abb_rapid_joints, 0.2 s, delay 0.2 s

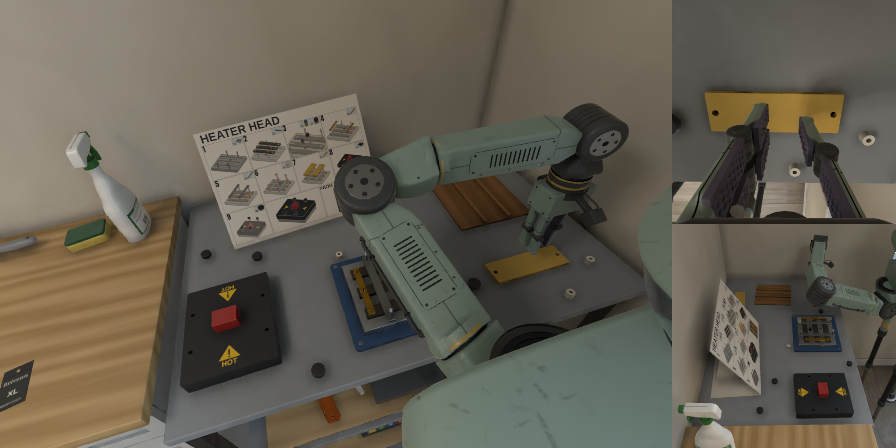R joints -22 110 73 119 65 94 79, 512 -263 922, 0 1 -100, 0 -100 -1, 28. Torso joints 578. Base. Camera 160 205 1459, 71 -10 -69, -25 -96 -11
MoveAbsJ [-21.7,109.8,73.4,119.1,64.7,94.4,78.8], vmax, fine, tool0;
g_MoveTo 28.3;
Set_torso [578.2];
Set_base [0.0,0.0,0.0];

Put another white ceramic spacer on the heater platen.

MoveAbsJ [-6.0,110.5,79.4,112.6,67.2,91.5,71.3], vmax, fine, tool0;
Set_torso [579.5];
Set_base [0.2,0.0,0.0];
